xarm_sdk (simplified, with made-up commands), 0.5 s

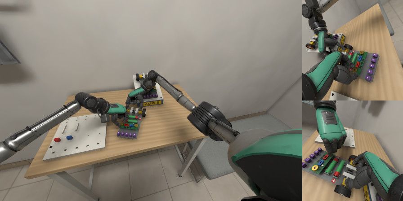R 582 -149 901, -29 17 -94, 51 86 0, 37, tips 16 11 124, 15 82 125, 6 43 75, -10 40 66, -21 39 59. L 502 -56 901, 0 0 -100, -33 95 0, 7, tips 15 -32 124, 16 -64 125, 6 -44 68, -10 -40 60, -22 -40 55. Base. Head -24 34. Camera 117 -35 1346, 70 -34 -63, -41 -91 4
right.set_servo_cartesian([581.5, -148.7, 901.4, 179.9, -19.7, 149.3])
right.set_gripper_position(324)
right.move_thumb(15.9, 11.2, 124.3)
right.move_index(14.9, 82.2, 125.3)
right.move_middle(6.3, 43.3, 74.7)
right.move_ring(-9.9, 40.0, 66.4)
right.move_little(-20.9, 39.3, 59.2)
left.set_servo_cartesian([502.4, -56.1, 900.6, -179.9, -0.1, -161.0])
left.set_gripper_position(60)
left.move_thumb(15.2, -32.0, 123.6)
left.move_index(15.5, -63.7, 125.5)
left.move_middle(6.2, -43.8, 68.1)
left.move_ring(-9.8, -39.8, 60.3)
left.move_little(-21.8, -39.9, 54.5)
base.move(0.0, 0.0, 0.0)
head.move(-24.0, 34.5)

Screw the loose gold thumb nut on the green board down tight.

right.set_servo_cartesian([580.9, -149.9, 892.3, 179.5, -19.8, 149.4])
right.set_gripper_position(322)
right.move_thumb(11.9, 12.0, 124.5)
right.move_index(14.9, 83.2, 125.3)
right.move_middle(6.3, 43.3, 74.8)
right.move_ring(-10.1, 41.0, 66.0)
right.move_little(-20.6, 39.3, 59.0)
left.set_servo_cartesian([503.1, -56.4, 898.0, -180.0, -0.1, -126.9])
left.set_gripper_position(80)
left.move_thumb(15.2, -30.0, 123.6)
left.move_index(15.3, -63.8, 125.4)
left.move_middle(6.2, -43.8, 70.1)
left.move_ring(-9.9, -39.8, 62.3)
left.move_little(-21.7, -39.9, 56.7)
base.move(0.0, 0.2, 0.0)
head.move(-23.9, 34.5)
